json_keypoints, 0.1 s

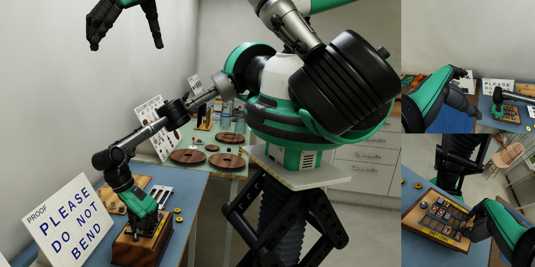R 410 -35 100, 8 -12 -99, -85 51 -13, 12, tips 15 27 124, 15 65 126, 6 43 74, -10 40 65, -22 39 60. L 453 84 596, 0 -35 -94, -100 0 0, 96, tips 15 12 123, 21 -106 124, 4 -106 125, -13 -107 122, -28 -104 102. Base. Camera 524 677 611, -34 -89 -31, -94 34 6
{"right": {"points": [400.3, -20.5, 218.5, 423.5, -42.8, 101.8, 396.6, -26.5, 97.6], "thumb": [14.9, 27.4, 124.1], "index": [15.0, 65.0, 126.0], "middle": [6.2, 43.4, 73.7], "ring": [-9.8, 40.4, 64.9], "little": [-21.6, 39.3, 59.5]}, "left": {"points": [453.5, 125.5, 708.1, 395.2, 83.7, 595.7, 511.2, 83.4, 595.5], "thumb": [15.1, 12.0, 123.1], "index": [21.1, -105.7, 124.2], "middle": [4.0, -106.2, 125.3], "ring": [-12.5, -106.9, 121.5], "little": [-28.1, -104.4, 102.2]}, "base": [0.0, 0.0, 0.000]}

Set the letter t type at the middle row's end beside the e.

{"right": {"points": [399.9, -19.9, 223.1, 423.4, -42.6, 106.5, 395.7, -25.9, 102.2], "thumb": [14.9, 26.8, 124.4], "index": [14.9, 65.0, 125.9], "middle": [6.1, 43.5, 73.9], "ring": [-9.8, 40.4, 66.1], "little": [-21.4, 39.5, 59.2]}, "base": [0.0, -0.1, 0.000]}
